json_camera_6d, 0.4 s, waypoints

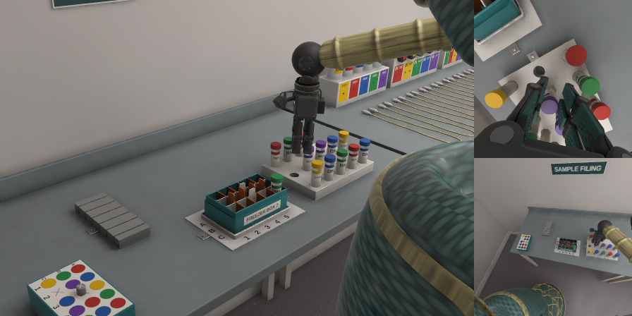R 173 -37 1365, -3 90 44, 4 -44 90, 27. Base. Camera 669, 3 -90 -44
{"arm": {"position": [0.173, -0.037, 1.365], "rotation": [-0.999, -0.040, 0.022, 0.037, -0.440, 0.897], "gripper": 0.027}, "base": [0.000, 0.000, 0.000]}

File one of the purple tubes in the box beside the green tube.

{"arm": {"position": [0.173, -0.053, 1.358], "rotation": [-0.999, -0.038, 0.025, 0.039, -0.441, 0.897], "gripper": 0.021}, "base": [0.000, 0.000, 0.000]}
